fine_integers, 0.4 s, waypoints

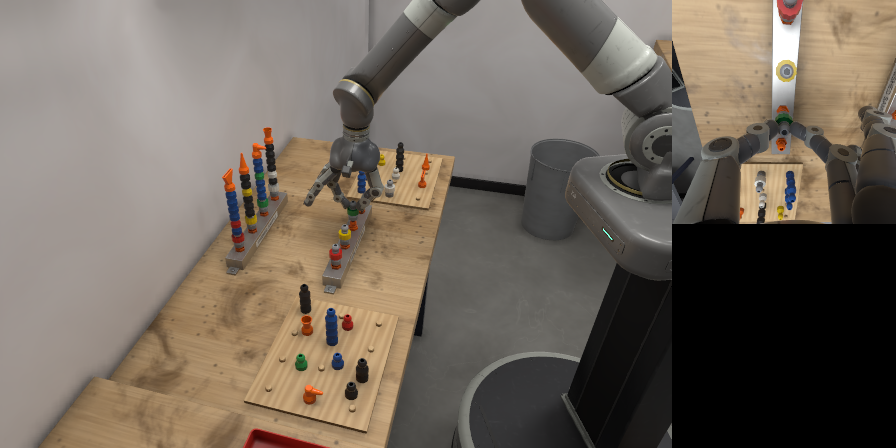R 556 -295 105, 4 -1 -100, 92 -40 4, 14, tips 0 -19 176, 30 104 172, 0 18 178, -30 103 172. Base. Camera 708 776 840, -8 -80 -60, -99 12 -2
55556,-29476,10517,26018,17051,358,1364,0,-1933,17594,3034,10360,17211,0,1761,17801,-3035,10295,17207,0,0,0

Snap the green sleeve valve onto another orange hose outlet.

55590,-29464,8824,26019,17054,360,0,0,-1547,17473,3034,10628,17036,0,1301,17659,-3034,10680,16958,-4,0,-1
